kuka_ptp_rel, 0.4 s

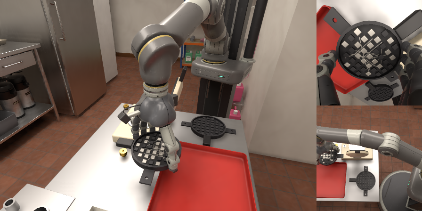R joints -12 56 -6 50 -22 90 93, 777 123 121, -2 -1 -100, -37 -93 1, 143, tips 0 -83 177, 30 78 179, 0 83 178, -30 77 179. Torso joints 674. Base. Camera 1097 368 497, -69 -51 -51, -60 80 0

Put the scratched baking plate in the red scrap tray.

PTP_REL {A1 -7.66, A2 -1.73, A3 2.14, A4 2.67, A5 -1.28, A6 -1.30, A7 9.73}
GRIP(128.1)
SET_torso({t1 -1.6})
